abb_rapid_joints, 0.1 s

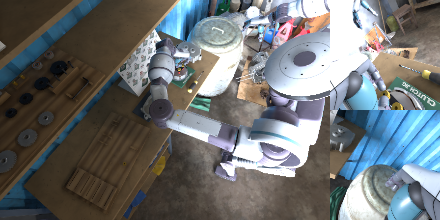R joints 63 139 -78 133 66 -11 48, 299 -653 151, -1 0 -100, 94 -35 0, 119, tips 21 -14 152, 30 130 154, 6 130 155. L joints 109 7 -90 76 116 -68 -64, 652 -250 98, 1 -1 -100, 58 82 -1, 3, tips 24 -41 133, 26 -75 136, 9 -54 86. Torso joints 448. Base. Camera 324 556 1185, 23 -37 -90, -89 -44 -5
T_ROB_R: MoveAbsJ [62.5,139.4,-78.4,132.6,65.5,-11.5,48.2], vmax, fine, tool0;
T_ROB_R: g_MoveTo 119.0;
T_ROB_R: Set_thumb [21.3,-13.6,151.9];
T_ROB_R: Set_index [29.9,129.6,153.6];
T_ROB_R: Set_middle [5.8,130.3,154.5];
T_ROB_L: MoveAbsJ [109.4,7.0,-89.9,76.1,116.0,-67.6,-63.5], vmax, fine, tool0;
T_ROB_L: g_MoveTo 3.3;
T_ROB_L: Set_thumb [23.7,-40.9,133.0];
T_ROB_L: Set_index [26.5,-75.1,135.6];
T_ROB_L: Set_middle [8.7,-54.1,86.5];
Set_torso [448.0];
Set_base [0.0,0.0,0.0];

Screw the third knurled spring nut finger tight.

T_ROB_R: MoveAbsJ [62.3,139.6,-78.3,132.6,65.8,-11.1,48.1], vmax, fine, tool0;
T_ROB_R: Set_thumb [21.2,-13.5,151.9];
T_ROB_L: MoveAbsJ [108.9,-1.1,-88.7,63.6,120.1,-87.1,-89.6], vmax, fine, tool0;
T_ROB_L: g_MoveTo 0.0;
T_ROB_L: Set_thumb [24.3,-44.0,132.1];
T_ROB_L: Set_index [27.3,-71.4,134.3];
T_ROB_L: Set_middle [8.7,-54.1,87.2];
